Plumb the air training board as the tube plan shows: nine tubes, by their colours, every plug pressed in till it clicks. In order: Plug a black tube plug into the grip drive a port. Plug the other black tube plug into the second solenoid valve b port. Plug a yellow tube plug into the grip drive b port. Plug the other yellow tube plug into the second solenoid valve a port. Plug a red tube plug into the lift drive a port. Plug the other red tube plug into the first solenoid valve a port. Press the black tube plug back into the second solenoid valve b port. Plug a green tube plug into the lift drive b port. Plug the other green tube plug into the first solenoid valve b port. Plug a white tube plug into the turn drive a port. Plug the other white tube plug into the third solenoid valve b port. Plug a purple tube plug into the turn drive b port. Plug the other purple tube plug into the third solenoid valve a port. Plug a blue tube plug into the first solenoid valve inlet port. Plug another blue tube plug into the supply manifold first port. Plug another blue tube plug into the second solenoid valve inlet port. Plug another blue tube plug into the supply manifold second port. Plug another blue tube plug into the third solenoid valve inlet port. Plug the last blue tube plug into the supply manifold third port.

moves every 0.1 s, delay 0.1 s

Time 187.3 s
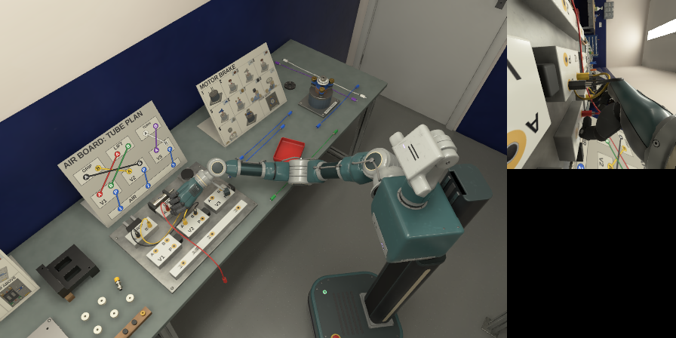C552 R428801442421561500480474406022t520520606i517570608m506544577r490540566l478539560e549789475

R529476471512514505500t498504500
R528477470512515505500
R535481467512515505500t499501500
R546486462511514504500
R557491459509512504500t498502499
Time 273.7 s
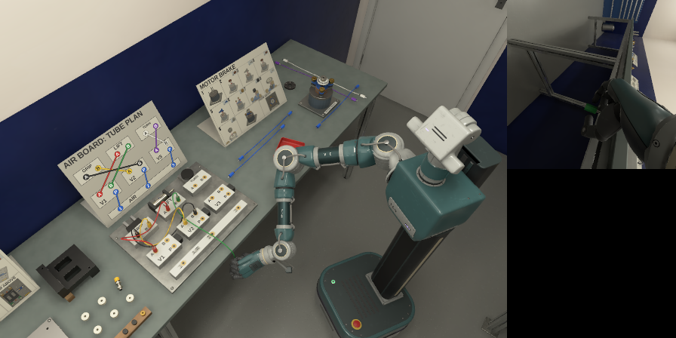C552 R484841405435558550442505418017t517524606i517569608m506544575r490540566l479539560e535767471

R501500500
hold
hold
Rt500505500i501495500
hold
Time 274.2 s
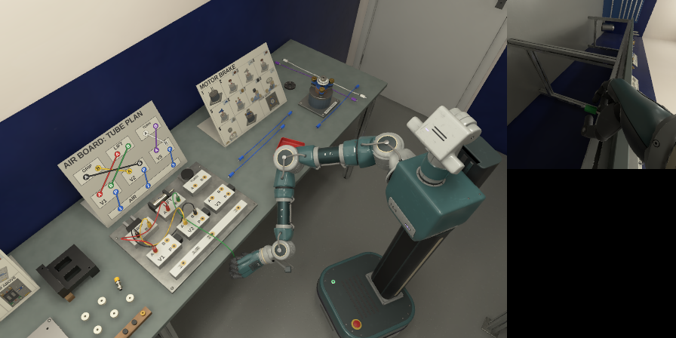C552 R484841405435558549443505418016t517525606i517569608m506544575r490540566l479539560e535767472

Ri500495500
Rt500502500i500495500
Rt500502500i500495500
Rt500502500i501495500
Rt500503500i501495500
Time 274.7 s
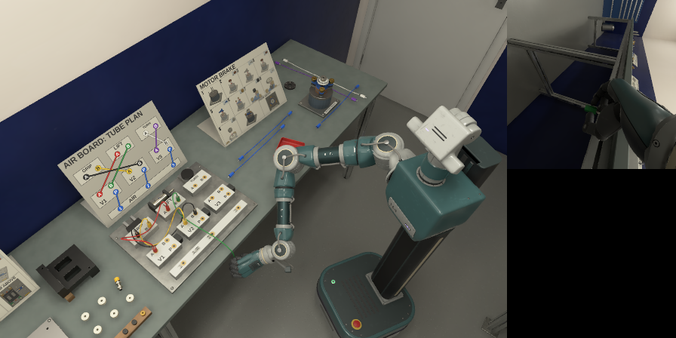C552 R484841405435558549443505418006t517531607i518560608m506544574r490540566l479539560e535767472

Rt500504500i501495500
Rt500504500i500495500
Rt501505497i501494497m500500499r500500499l500500499
Rt501511494i502488493m500500497r500500497l500500497
Rt502517490i503484489m500500497l501500497
